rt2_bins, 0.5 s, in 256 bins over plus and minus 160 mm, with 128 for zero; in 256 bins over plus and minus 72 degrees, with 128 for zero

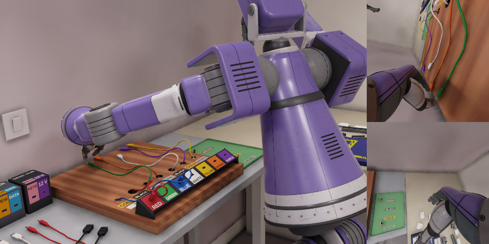R 562 -368 437, -44 18 -88, 83 -29 -47, 96, tips 15 -12 123, 21 106 124, 4 106 125, -13 107 122. L 668 301 85, 63 12 -77, -18 98 0, 10, tips 15 -29 125, 15 -65 126, 6 -43 74, -10 -40 66. Base. Camera -771 824 645, 80 -52 -29, -55 -83 -5

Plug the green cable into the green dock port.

0 128 128 128 128 128 128 0 128 128 128 128 128 128 128 128 128 128 128 128 129 127 116 129 127 128 227 128 128 128 128 128 128 128 128 128 128 128 128 128 128 128
